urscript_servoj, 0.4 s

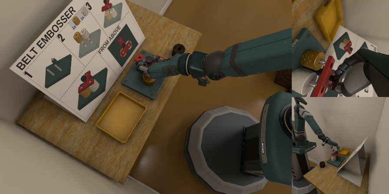R joints 5 11 132 -24 -66, 594 -75 111, 53 -60 -59, 75 66 0, 20, tips 15 28 124, 21 63 126, 4 64 125. Torso joints 477. Camera 541 273 718, 5 -34 -94, -97 -24 3
servoj([0.0943, 0.1934, 2.2978, -0.4266, -1.1533])
rq_move(202)
set_thumb([0.015, 0.028, 0.124])
set_index([0.021, 0.063, 0.126])
set_middle([0.004, 0.064, 0.125])
set_torso([0.477])

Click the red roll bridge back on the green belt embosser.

servoj([0.0843, 0.2104, 2.2860, -0.4101, -1.2071])
rq_move(241)
set_thumb([0.016, 0.041, 0.121])
set_index([0.021, 0.055, 0.123])
set_middle([0.004, 0.061, 0.124])
